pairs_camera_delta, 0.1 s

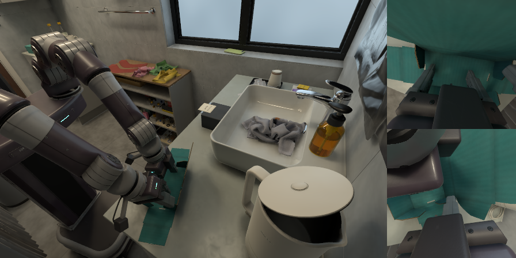R -69 213 534, 57 54 62, 82 -33 -47, 0. L -84 179 642, 27 76 59, -20 65 -74, 77. Base. Camera 559, -7 -76 -64

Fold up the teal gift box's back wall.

R: position x=-10 y=+9 z=+9 rotation rx=+0.2 ry=-0.8 rz=+0.9 grip=+1 | L: position x=+0 y=+5 z=+6 rotation rx=+0.6 ry=+0.0 rz=-0.1 grip=+1 | base forward=+0 left=+0 turn_left=+0.0
